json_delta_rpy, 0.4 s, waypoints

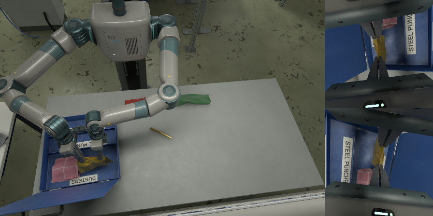R 692 -250 1023, 34 13 -93, 93 8 35, 3. L 688 -160 1024, 36 -11 -93, -93 -7 -35, 4. Base. Camera 952 91 2045, -45 8 -89, 11 99 4

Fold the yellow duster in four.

{"right": {"position": {"x": -34.1, "y": 5.8, "z": 60.9}, "rotation": {"roll": -0.2, "pitch": 8.9, "yaw": -0.1}, "grip": 0.00}, "left": {"position": {"x": -34.5, "y": 6.1, "z": 61.6}, "rotation": {"roll": 0.0, "pitch": 8.5, "yaw": 0.0}, "grip": 0.00}}
